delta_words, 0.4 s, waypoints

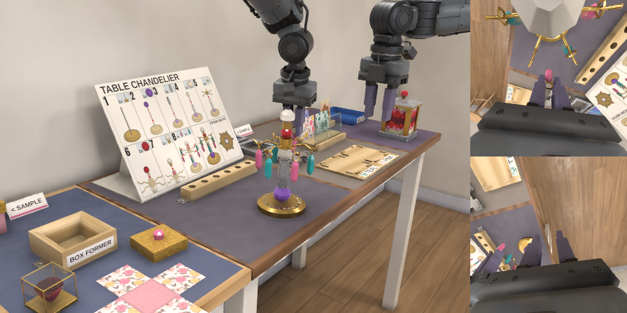R 331 250 998, 0 100 0, 73 0 -68, 31. L 154 315 1074, 6 99 12, -89 0 45, 17. Base. Camera 483, 1 34 94, 100 -3 0

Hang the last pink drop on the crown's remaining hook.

R right 0 tipaway 0 L right 33 up 6 near 20 cw 15 close 8 B500500500
